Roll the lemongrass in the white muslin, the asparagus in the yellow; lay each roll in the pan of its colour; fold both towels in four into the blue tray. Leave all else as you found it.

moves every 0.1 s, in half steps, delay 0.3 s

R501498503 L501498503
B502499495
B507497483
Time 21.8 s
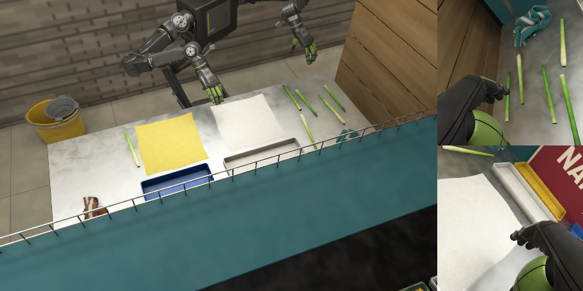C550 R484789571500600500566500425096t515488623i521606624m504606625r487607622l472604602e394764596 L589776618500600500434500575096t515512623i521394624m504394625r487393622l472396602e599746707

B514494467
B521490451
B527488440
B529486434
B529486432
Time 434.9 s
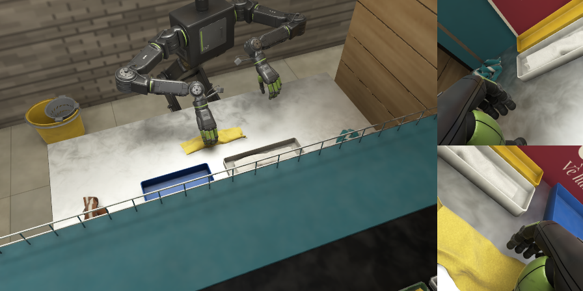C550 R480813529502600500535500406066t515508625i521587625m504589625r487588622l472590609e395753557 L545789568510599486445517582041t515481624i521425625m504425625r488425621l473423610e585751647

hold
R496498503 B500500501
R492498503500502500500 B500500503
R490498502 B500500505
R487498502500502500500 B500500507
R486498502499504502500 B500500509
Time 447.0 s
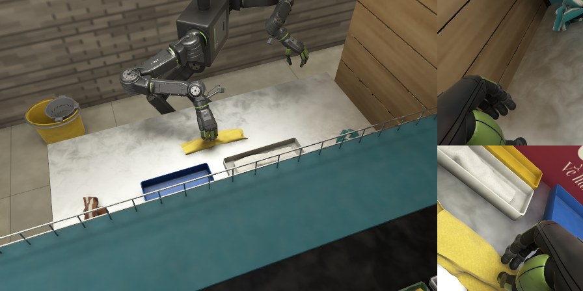C550 R482812528503600503535501406009t515535625i521559625m504559626r487555621l472556609e396763567 L586789621516598493411518542041t515481624i521425625m504425625r488425621l473423610e580751709

Rm500511500r500515500l500516500
R499500502t500492500i500507500m500508500r501507499
Rt500493500i500507500m500507500r500509500l501511500
R499502502t500492500i500507500m500508500r500510500l501509500
Rt500492500i500508500m500508500r500511500l500509500
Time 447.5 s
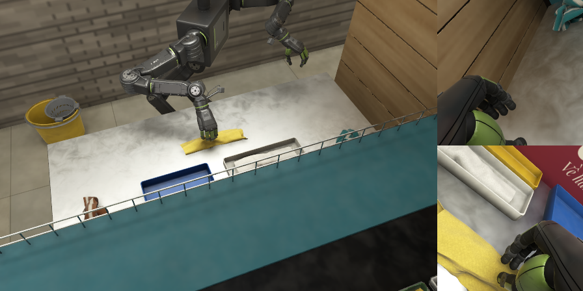C550 R482812528503600503535501406016t515531625i521563626m504562626r488560622l471560610e396763567 L586789621516598493411518542041t515481624i521425625m504425625r488425621l473423610e580751709

R502502501t500494500i500506500m500506500r500507500l500507499
R502502501500502500500t500494500i500505500m500505500r500506500l500506499
Rt500493500i500507500m500507500r500507500l500507500
R499500502t500494500r500506500
R499502502t500493500i500507500m500507500r500507500l500506500
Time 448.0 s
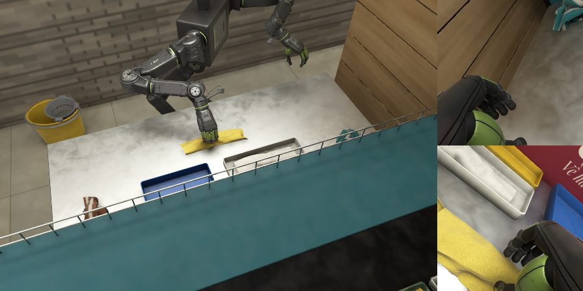C550 R482813527503600503535501406039t515520625i521574626m504574626r488574621l472576609e396763566 L586789621516598493411518542041t515481624i521425625m504425625r488425621l473423610e580751709

R499504502
R499504502t500493500i500506500m500507500r500506500l500506500
R499506502
R501512503r500503500
R501518503
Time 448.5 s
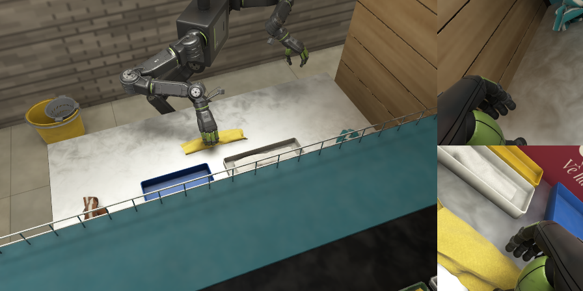C550 R482814527503600503534502406056t515511625i521583626m504583626r488583621l472585609e396763566 L586789621516598493411518542041t515481624i521425625m504425625r488425621l473423610e580751709

R499520502
R499518502
R501510503
R502502501
hold
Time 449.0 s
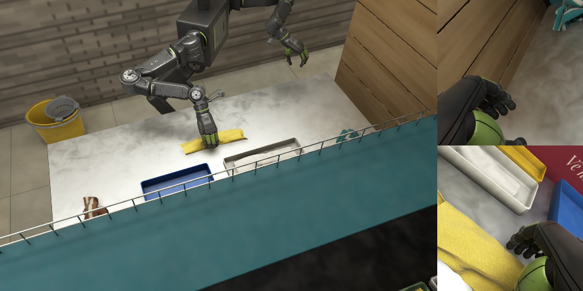C550 R482818527503600503534502406066t515507625i521586626m504587626r488587621l472589609e397763566 L586789621516598493411518542041t515481624i521425625m504425625r488425621l473423610e580751709

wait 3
R499500502
hold
R501500503
R501500503
hold
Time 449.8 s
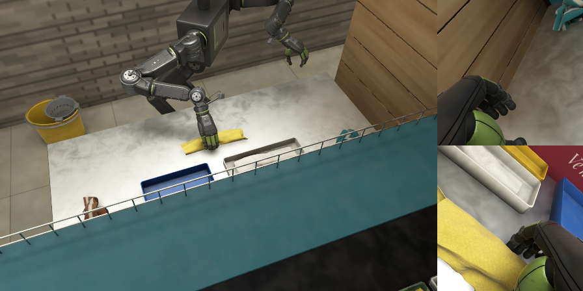C550 R482820527503600503534501406066t515507625i521586626m504587626r488587621l472589609e397762566 L586789621516598493411518542041t515481624i521425625m504425625r488425621l473423610e580751709

hold
R499502502
Rm500499500
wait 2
Rt500503500i500496500m500495500r500495500l500497500
hold
Rt500503500l500497500
Rt500499500i499500500m500499500r500496500l500495500
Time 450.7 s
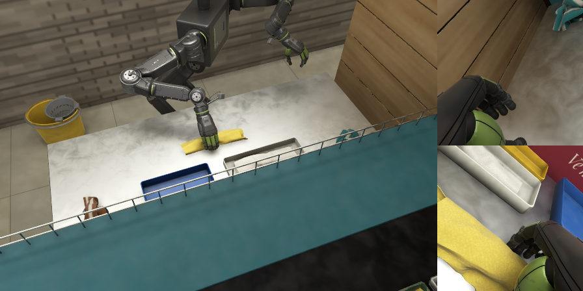C550 R482821527503600502534501406065t515506625i521586626m504587625r488587621l472589609e397762566 L586789621516598493411518542041t515481624i521425625m504425625r488425621l473423610e580751709

Rt500504500i499498500m500498500r500495500l500495500
Rt501509500i500495500m500497500l500496500
Rt501511499i500494499m500496500
Rt500510499i500493499m500494500r500497500l500497500
Rt500509498i500493499m500493499r500495500l500494500
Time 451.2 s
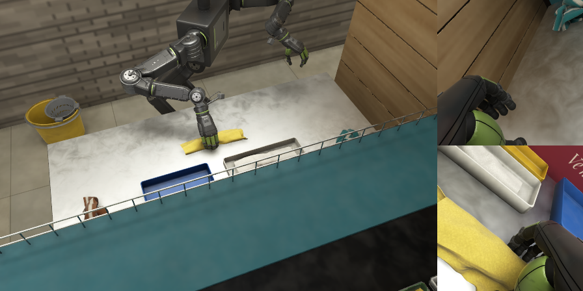C550 R482821527503600502534501406057t515511625i521582626m504584625r488579621l472581609e397762566 L586789621516598493411518542041t515481624i521425625m504425625r488425621l473423610e580751709

Rt500507499i500494500m500493500r500494500l500494500
R501498503500502500500t500506499i500495500m500494500r500494500l500494500
Rt500505499i500495499m500495500r500495500l500496500
Rt500505499i500495499m500495500r500495500l500496500
Rt500505500i500495500m500496500r500496500l500496500
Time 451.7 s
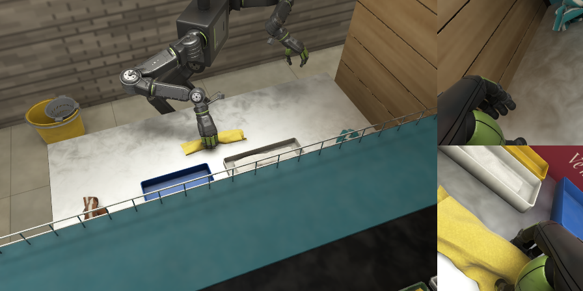C550 R482821527503600502534501406034t516525623i521571625m504575624r488573621l472574610e397762566 L586789621516598493411518542041t515481624i521425625m504425625r488425621l473423610e580751709

Rt500505500m500497500
Rt500505500i500495500m500497500r500497500l500497500
Rt500506499i500494499m500496500r500496500l500496500
Rt500506499i500494499m500496500r500496500
Rr500496500l500497500
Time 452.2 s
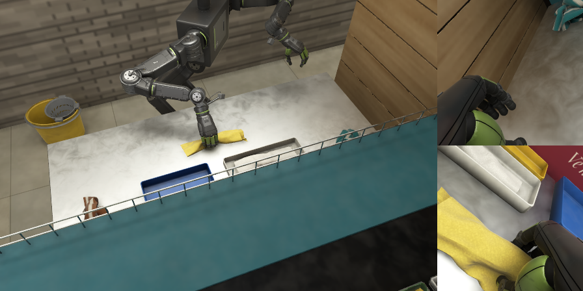C550 R482821527503600502533501406024t516529623i521567625m504569625r488566622l472568610e397762566 L586789621516598493411518542041t515481624i521425625m504425625r488425621l473423610e580751709

Rt500507499i500494499m500497500l500497500
Rt500506499i500494499m500497500r500497500
Rl500498500
Rt500507498i500493499m500497499r500497500l500498500
Rt500508497m500497499r500497500l500498500
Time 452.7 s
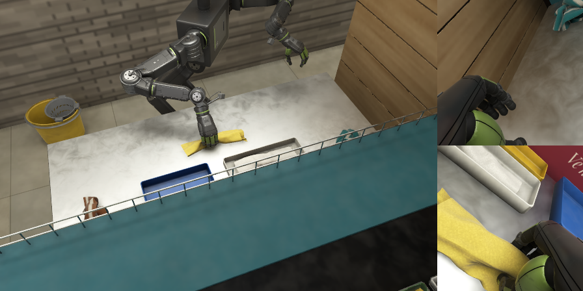C550 R482821527503600502534501406017t516532623i521564625m504564625r488562622l472563610e397762566 L586789621516598493411518542041t515481624i521425625m504425625r488425621l473423610e580751709

hold
Rt500510498i499493498l501499500
hold
hold
R499498502i500492498m500497499l500499500
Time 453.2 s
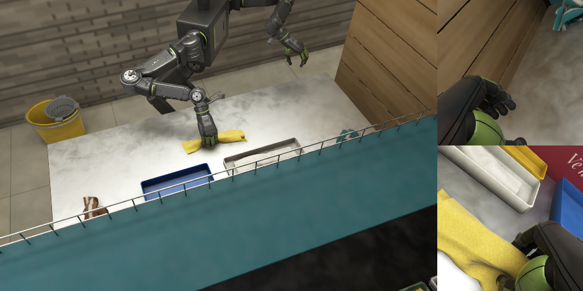C550 R482820527503600502534501406019t516530623i521564626m504563625r487559622l472560610e397762566 L586789621516598493411518542041t515481624i521425625m504425625r488425621l473423610e580751709

R498498504r500498499
R498494504
R498490504
R499486502t500511497i500493498
R500482500t500507498i500495499m500498500l500499500
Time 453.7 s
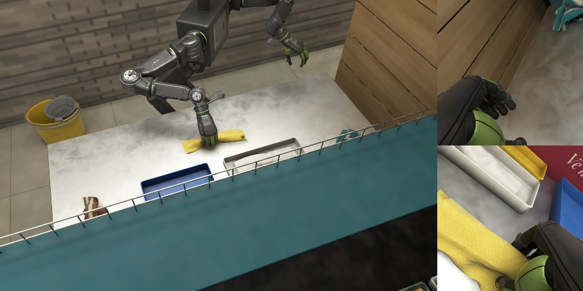C550 R482820527503600502534501406020t516528625i521564626m504563625r487558622l473559610e397762566 L586789621516598493411518542041t515481624i521425625m504425625r488425621l473423610e580751709

R500480500
R502476501t500504499
R502476501t500505499i500496499m500499500
R500476500t500503499i500497499l500499500
R500480500t500503499
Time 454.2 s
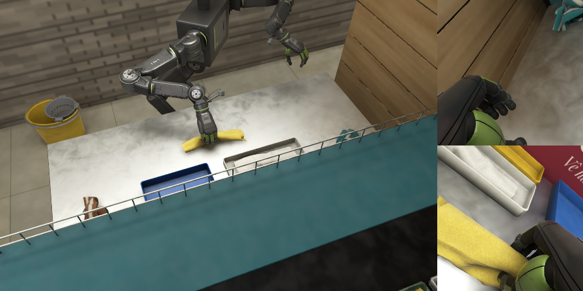C550 R482816527503600502533501406011t515534623i521560625m504560624r487557621l473558610e397762566 L586789621516598493411518542041t515481624i521425625m504425625r488425621l473423610e580751709

R500486500m500499500
Rt500504499
hold
hold
R501496503
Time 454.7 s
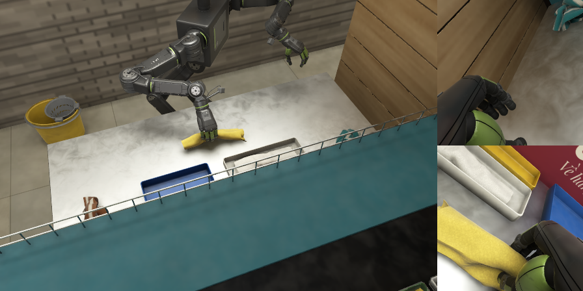C550 R482811526503600502533501406011t515534623i521559625m504560625r487557621l473557610e397761566 L586789621516598493411518542041t515481624i521425625m504425625r488425621l473423610e580751709

Re503508499
hold
hold
hold
hold
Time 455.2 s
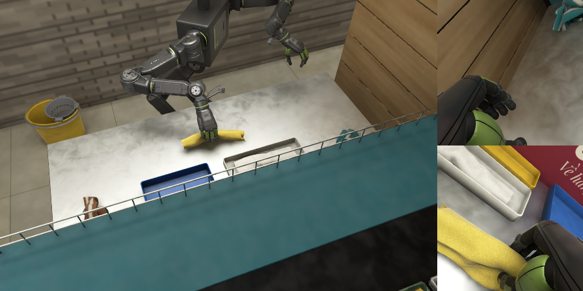C550 R482811527503600502533501406011t515534623i521559625m504560625r487557621l473557610e397762566 L586789621516598493411518542041t515481624i521425625m504425625r488425621l473423610e580751709

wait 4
R502494501502498496500e498486504
R507490499502496492500e494490508
R513484498503496486500e494504511
R516482495505496482500
R522476493506496480500
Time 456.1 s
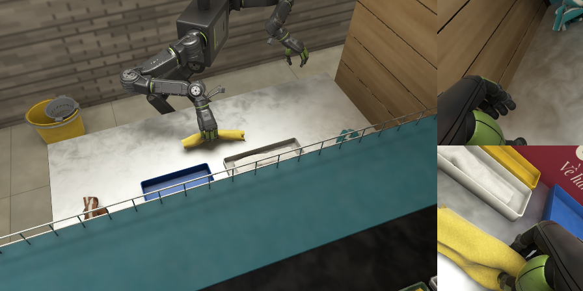C550 R482811526504600503534502406011t515534623i521559625m504560625r487557621l473557610e397761566 L586789621516598493411517542041t515481624i521425625m504425625r488425621l473423610e580751709

R529474492506494480500
R539470491504496484500
R548468494501498489500
R553468494500498491500e531502462
R553468494500498491500e533502463
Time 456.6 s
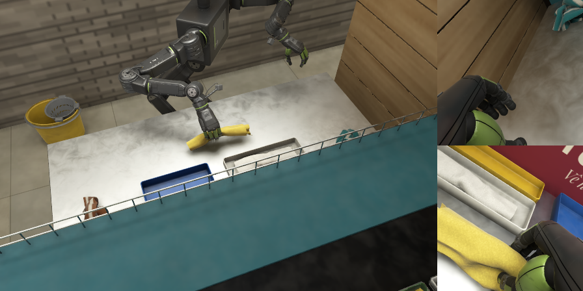C550 R488806525519598508538500408011t515534623i521559625m504560625r487557621l473557610e396763567 L586789621516598493411518542041t515481624i521425625m504425625r488425621l473423610e580750710

R541474494499498493500e526500471
R529480497
R513488500499500497500
hold
hold
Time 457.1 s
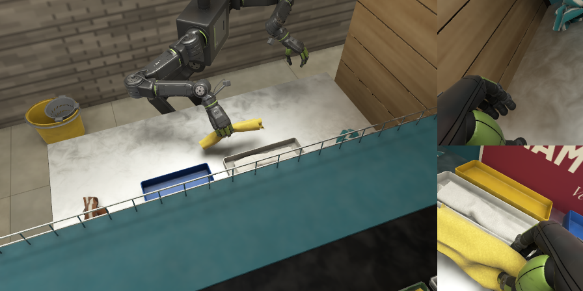C550 R501799522527596509540497409011t515534623i521559625m504560625r487557621l473557610e404762558 L586789621516598493411518542041t515481624i521425625m504425625r488425621l473423610e580750710

hold
hold
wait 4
R508496493
R518494482498500499500
R529494470496500498500
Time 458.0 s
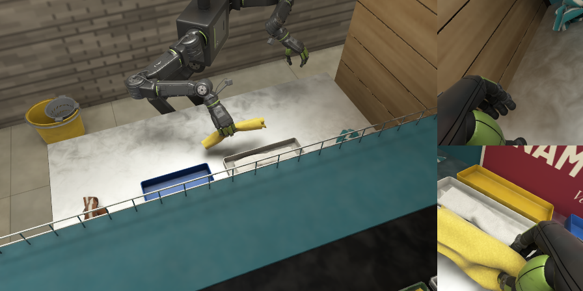C550 R503798522528596509540497409011t515534623i521559625m504560625r487557621l473557610e405762557 L586789621516598493411518542041t515481624i521425625m504425625r488425621l473423610e580751710

R536492462495500497500
R541490456493500496500
R546490452493502496500
R546490450493502496500
R546488450492502498500
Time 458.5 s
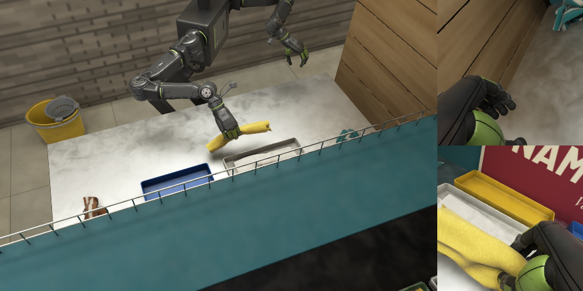C550 R510797514529595506540494409011t515534623i521559625m504560625r487557621l473557610e412760551 L586789621516598493411518542041t515481624i521425625m504425625r488425621l473423610e580751710

R546488450492502498500
R546490450493500496500
R543494448495500497500
R541494447495502497500
R539496446493502496500
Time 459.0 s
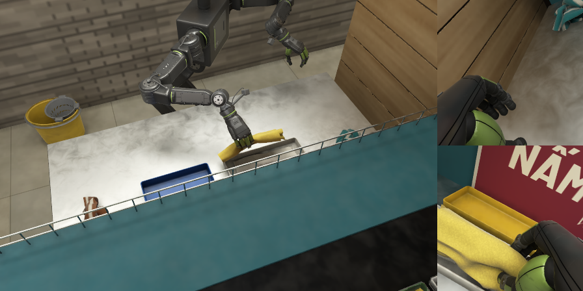C550 R522795501531595501539488409011t515534623i521559625m504560625r487557621l473557610e423757544 L586789621516598493411518542041t515481624i521425625m504425625r488425621l473423610e580751710

R539500443
R537504442495500497500e553490485
R537506442e557488487
R533508441495502497500e558490488
R531510440e561494491
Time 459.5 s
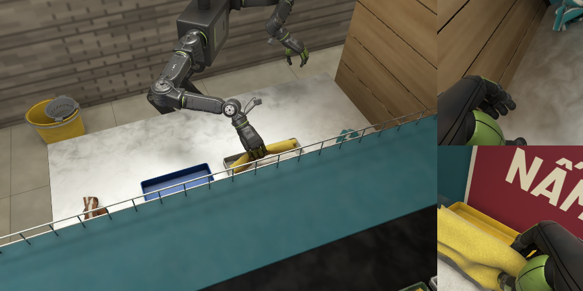C550 R533795485533594496538483409011t515534623i521559625m504560625r487557621l473557610e436755538 L586789621516598493411518542041t515481624i521425625m504425625r488425621l473423610e580751710

R531510441e565498493
R531510441496500498500e568500495
R529514445
R526518450498502499500
R516526470502502501500
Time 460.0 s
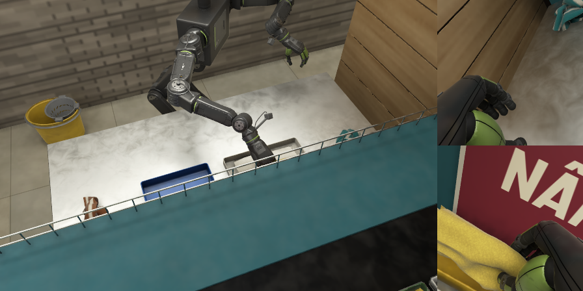C550 R543798469534594494538480409011t515534623i521559625m504560625r487557621l473557610e452753535 L586789621516598493411518542041t515481624i521425625m504425625r488425621l473423610e580750710

R506534488504502505500
R499534502506502505500
R498530508508500506500
R496526512506500505500
R497522514505500507500
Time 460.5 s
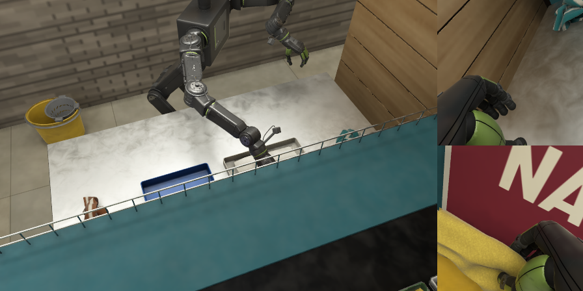C550 R549805457533594494537482409011t515534623i521559625m504560625r487557621l473557610e468755535 L586789621516598493411518542041t515481624i521425625m504425625r488425621l473423610e580750710

R495518513504502509500
R495514513504502509500
R495512513503500506500
R496512512503500506500t500505499i500497499m500498499
R496508512503500506500t500506498i500496499
